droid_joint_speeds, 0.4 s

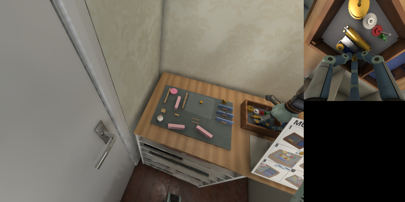R joints 20 44 80 3 48 54, 540 -203 54, 0 0 -100, 25 -97 0, 12, tips 0 -14 146, 13 6 146, -12 8 146. Torso joints 279. Base. Camera 40 236 699, 54 20 -82, 36 -93 0

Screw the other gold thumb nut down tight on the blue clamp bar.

[0.00, 0.00, 0.00, 0.00, 0.00, 0.01, 0.88, 0.000, -0.035, 0.014, 0.046, 0.021, 0.024, -0.042, 0.026, 0.020, 0.000, 0.000, 0.000, 0.000]
